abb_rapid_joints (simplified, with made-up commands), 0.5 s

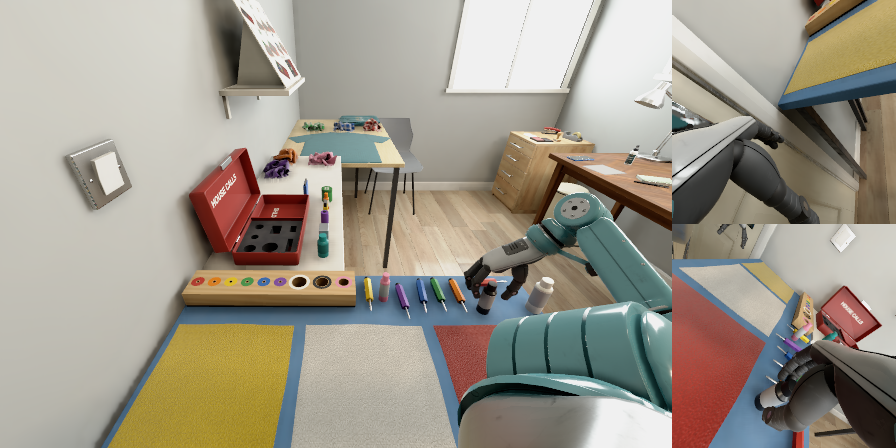R joints -39 41 79 91 95 -98 -72, 158 -618 910, 0 0 -100, 87 50 0, 43, tips 15 18 124, 21 75 125, 4 76 125. L joints -3 4 -35 144 -23 -99 24, 330 107 849, 0 0 -100, -100 0 0, 96, tips 15 12 123, 21 -106 124, 4 -106 125. Torso joints 281. Base. Head -50 32. Camera 136 -69 1358, 55 -65 -53, -77 -64 0
T_ROB_R: MoveAbsJ [-39.4,41.1,79.3,90.8,94.8,-98.3,-71.6], v10, fine, tool0;
T_ROB_R: g_MoveTo 42.9;
T_ROB_R: Set_thumb [15.2,17.7,124.4];
T_ROB_R: Set_index [20.9,75.5,125.2];
T_ROB_R: Set_middle [4.4,75.8,125.3];
T_ROB_L: MoveAbsJ [-2.7,4.2,-35.5,143.8,-23.4,-99.3,24.0], v10, fine, tool0;
T_ROB_L: g_MoveTo 96.0;
T_ROB_L: Set_thumb [15.2,12.0,123.1];
T_ROB_L: Set_index [21.2,-105.7,124.2];
T_ROB_L: Set_middle [4.1,-106.2,125.3];
Set_torso [281.2];
Set_base [0.0,0.0,0.0];
Set_head [-49.9,32.0];

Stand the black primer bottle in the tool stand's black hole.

T_ROB_R: MoveAbsJ [-39.4,41.1,79.3,90.9,94.8,-98.3,-71.6], v10, fine, tool0;
T_ROB_R: g_MoveTo 29.4;
T_ROB_R: Set_thumb [15.2,24.9,124.4];
T_ROB_R: Set_index [20.9,68.6,125.2];
T_ROB_R: Set_middle [4.4,67.1,125.3];
Set_base [-0.3,0.0,0.0];
Set_head [-49.8,32.1];
